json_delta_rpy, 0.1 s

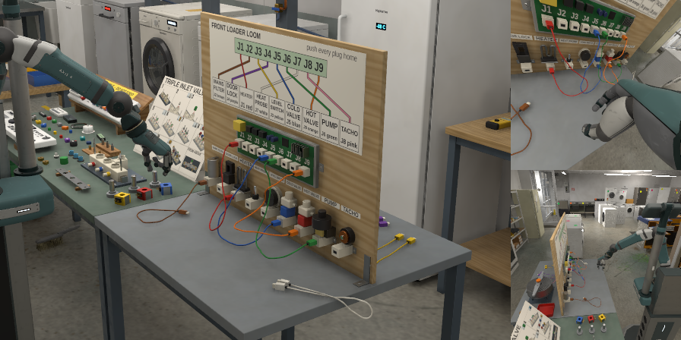R 223 493 233, -30 7 -95, 70 69 -17, 19, tips 15 23 124, 15 71 126, 6 43 74. Base. Camera 2283 -288 995, -83 45 -33, 48 88 -1

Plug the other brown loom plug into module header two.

{"arm": {"grip": 0.19}, "base": {"forward": 8.0, "left": 0.0, "turn_left": 0.5}}
